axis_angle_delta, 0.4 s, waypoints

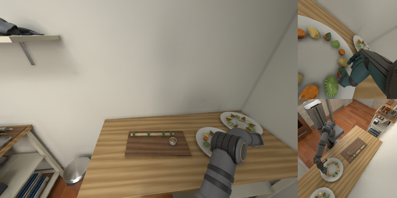R 433 -456 46, 2 -1 -100, 86 -51 2, 16, tips 14 19 91, 14 58 92, 5 36 59. Base. Camera 29 149 689, 85 -8 -52, -9 -100 0

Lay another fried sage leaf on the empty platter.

position: 5.6 14.5 1.0; rotation: 0.00 0.01 -1.00 21.3; gripper: 1.8; thumb: 0.0 0.0 0.0; index: 0.0 0.3 0.0; middle: 0.0 0.0 0.3
base: 0.0 0.0 0.0
